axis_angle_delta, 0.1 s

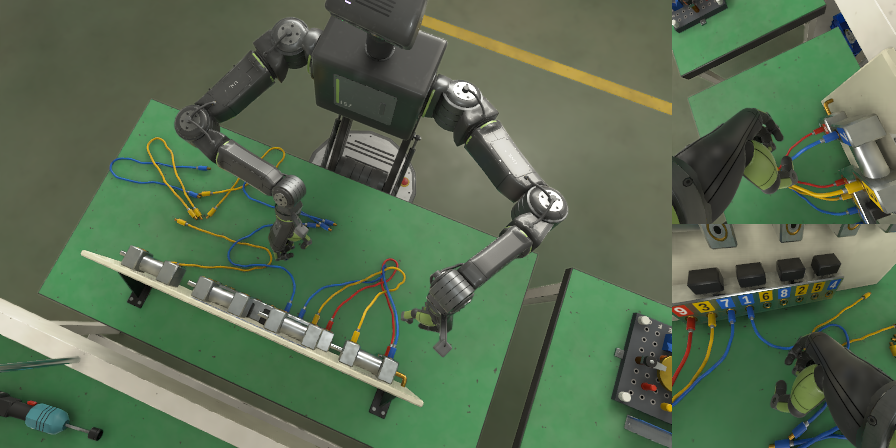R 490 -18 929, 4 52 -85, 78 -55 -30, 15, tips 17 26 107, 17 68 108, 7 43 74, -10 40 66, -22 39 59. L 558 314 1082, 29 -53 -79, 5 -82 57, 15, tips 17 -26 106, 17 -68 107, 6 -44 74, -10 -41 66, -21 -39 59. Base. Camera 642 158 2110, -22 -9 -97, -39 92 0

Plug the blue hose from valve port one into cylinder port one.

right position: -3.1 -0.5 -0.5; rotation: -0.08 -0.31 0.95 13.7; gripper: 1.5; thumb: 0.0 -0.1 0.0; index: 0.0 0.0 0.0; middle: 0.0 0.0 -0.1; ring: 0.0 0.0 0.0; little: 0.0 0.0 -0.1
left position: 0.0 0.0 0.0; gripper: 1.5; thumb: 0.0 0.0 0.0; index: 0.0 0.0 0.0; middle: -0.1 0.0 0.0; ring: 0.0 0.0 -0.1; little: 0.0 0.0 0.0
base: 0.0 0.0 0.0
